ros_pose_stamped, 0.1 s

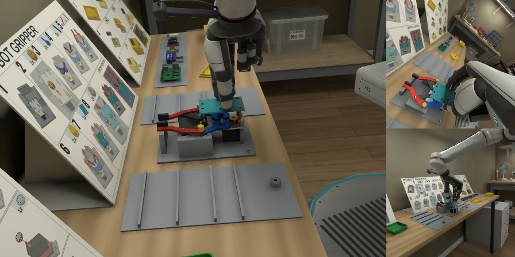R 615 23 902, -1 -1 -100, -39 -92 1, 36, tips 21 38 176, 33 93 178, 9 97 178, -14 60 80, -31 60 72. Camera 914 695 1255, -28 -82 -50, -93 36 -9
pose: {position: {x: 0.6148, y: 0.0228, z: 0.9022}, orientation: {x: 0.980, y: -0.197, z: -0.003, w: 0.003}}
gripper: {position: 0.0357}
thumb: {thumb_x: 0.0208, thumb_y: 0.0381, thumb_z: 0.1763}
index: {index_x: 0.0335, index_y: 0.0927, index_z: 0.1779}
middle: {middle_x: 0.0092, middle_y: 0.0975, middle_z: 0.1780}
ring: {ring_x: -0.0139, ring_y: 0.0604, ring_z: 0.0795}
little: {little_x: -0.0310, little_y: 0.0596, little_z: 0.0724}

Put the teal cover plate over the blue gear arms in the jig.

pose: {position: {x: 0.6146, y: 0.0247, z: 0.8973}, orientation: {x: 0.980, y: -0.197, z: -0.004, w: 0.000}}
gripper: {position: 0.0212}
thumb: {thumb_x: 0.0224, thumb_y: 0.0491, thumb_z: 0.1737}
index: {index_x: 0.0327, index_y: 0.0875, index_z: 0.1767}
middle: {middle_x: 0.0089, middle_y: 0.0917, middle_z: 0.1763}
ring: {ring_x: -0.0141, ring_y: 0.0606, ring_z: 0.0790}
little: {little_x: -0.0303, little_y: 0.0590, little_z: 0.0729}
